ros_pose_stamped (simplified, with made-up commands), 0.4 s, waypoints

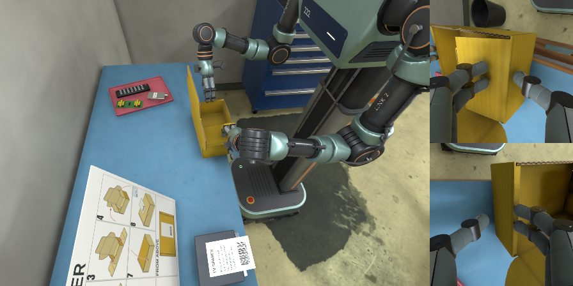R 389 -136 76, -3 44 -90, -8 89 44, 30, tips 0 -24 145, 12 23 146, -12 23 146. L 357 107 82, 4 -63 -78, -5 78 -63, 31, tips 0 24 146, 12 -24 147, -12 -23 146. Base. Camera 516 517 662, -15 -57 -81, -98 18 6
right_pose: {position: {x: 0.3892, y: -0.1364, z: 0.0763}, orientation: {x: 0.044, y: -0.973, z: -0.225, w: 0.006}}
right_gripper: {position: 0.0304}
right_thumb: {thumb_x: 0.0000, thumb_y: -0.0241, thumb_z: 0.1451}
right_index: {index_x: 0.0115, index_y: 0.0235, index_z: 0.1464}
right_middle: {middle_x: -0.0115, middle_y: 0.0232, middle_z: 0.1465}
left_pose: {position: {x: 0.3565, y: 0.1068, z: 0.0821}, orientation: {x: -0.030, y: 0.943, z: -0.333, w: 0.012}}
left_gripper: {position: 0.0305}
left_thumb: {thumb_x: 0.0000, thumb_y: 0.0237, thumb_z: 0.1457}
left_index: {index_x: 0.0115, index_y: -0.0243, index_z: 0.1467}
left_middle: {middle_x: -0.0115, middle_y: -0.0235, middle_z: 0.1464}
base: {forward: 0.0000, left: 0.0000, turn_left: 0.000}

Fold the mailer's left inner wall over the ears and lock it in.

right_pose: {position: {x: 0.3878, y: -0.1361, z: 0.0641}, orientation: {x: 0.041, y: -0.976, z: -0.213, w: 0.009}}
right_gripper: {position: 0.0283}
right_index: {index_x: 0.0115, index_y: 0.0193, index_z: 0.1481}
right_middle: {middle_x: -0.0115, middle_y: 0.0231, middle_z: 0.1480}
left_pose: {position: {x: 0.3628, y: 0.1025, z: 0.0471}, orientation: {x: -0.031, y: 0.967, z: -0.254, w: 0.000}}
left_gripper: {position: 0.0301}
left_thumb: {thumb_x: 0.0000, thumb_y: 0.0240, thumb_z: 0.1458}
left_index: {index_x: 0.0115, index_y: -0.0235, index_z: 0.1473}
left_middle: {middle_x: -0.0115, middle_y: -0.0232, middle_z: 0.1465}
base: {forward: 0.0000, left: -0.0001, turn_left: 0.000}
